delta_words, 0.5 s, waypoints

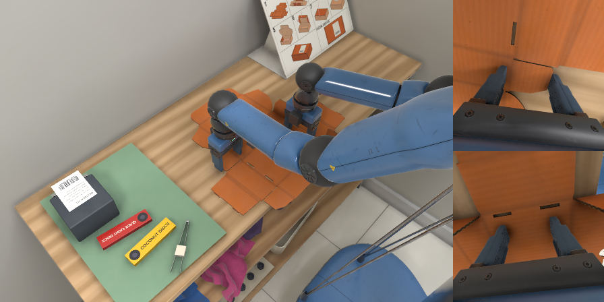R 209 875 774, 0 100 0, 72 0 -69, 68. L -7 875 684, 5 100 5, -69 7 -72, 69. Base. Camera 890, -1 78 63, 100 1 0

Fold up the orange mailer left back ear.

R down 8 near 1 tipaway 0 open 1 L right 7 up 29 away 9 tipaway 0 close 1 B500500500
